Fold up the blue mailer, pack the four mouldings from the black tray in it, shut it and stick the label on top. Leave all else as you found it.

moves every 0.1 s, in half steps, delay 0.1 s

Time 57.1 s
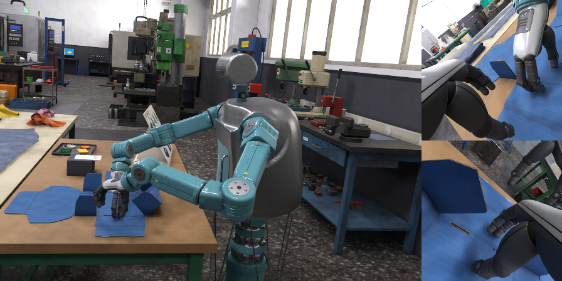C511 R432636588500600499504499400054t515512624i521581625m504582625e456583678 L432621558485597522590522462066t516494625i521413625m504413625e526589512

L495490515
hold
hold
Rm500499500
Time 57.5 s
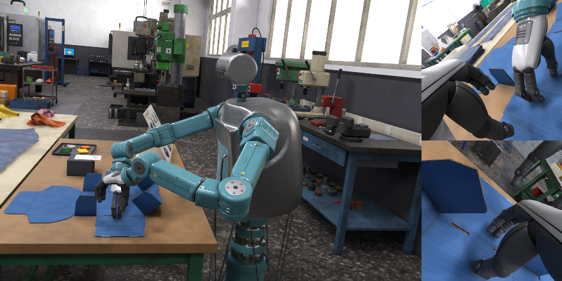C511 R432636588500600499504499400054t515512624i521581625m504582625e456583678 L431618562485597522590522462066t515493624i521413625m504413625e524589513

hold
L500502500
R501518494t499504500 L503496482
R503518482 L507486450
R505516470e509500475 L511484427
R507516465t500509500e507492471 L512492423
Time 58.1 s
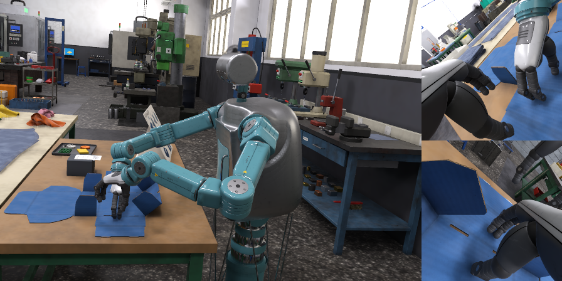C511 R432636587500600499504499400058t515507624i521581625m504580625e457583676 L432617557485597522590522462066t515493624i521413625m504413625e526587511

R508516465t501507500i500499500e508492469 L511508431
R508516465t502510500i500497500m500499500e512498468 L509526439
R507516471t502514500i500496500m500498500 L510538445
R505516483 L510544447
